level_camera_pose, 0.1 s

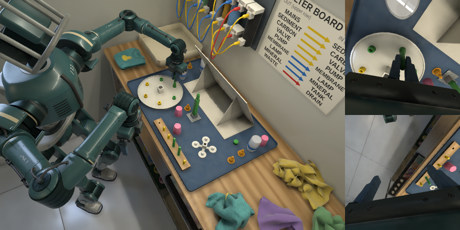R -107 782 468, 0 100 0, 28 0 96, 110. L 70 940 958, 0 100 -1, 74 0 -67, 11. Base. Camera 1877, 5 80 60, 100 -6 0
R473695367500600500528500596110 L517735490500600499574500433011 B500500500

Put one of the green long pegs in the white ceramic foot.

L517738490500600499574500433000
